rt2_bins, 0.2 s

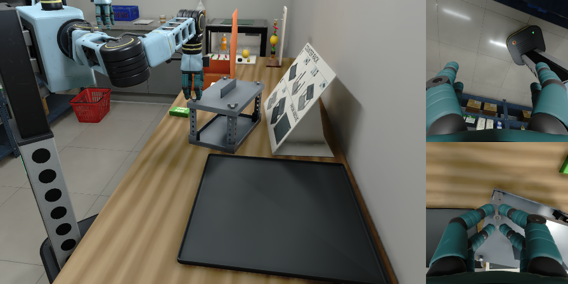R 338 -372 1039, 0 -1 -100, 69 72 -1, 6, tips 19 -12 131, 19 10 131, -19 12 131, -19 -11 131. L 312 270 1173, 0 0 -100, -48 -88 0, 112, tips 19 66 131, 19 -66 131, -19 -66 131, -19 66 131. Base. Camera -192 -1187 1404, 52 70 -49, 80 -60 0

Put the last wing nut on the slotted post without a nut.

0 131 126 134 128 128 188 216 128 127 127 128 129 128 128 129 128 128 127 128 128 128 128 128 128 128 0 128 128 128 128 128 128 128 128 128 128 128 128 128 128 128
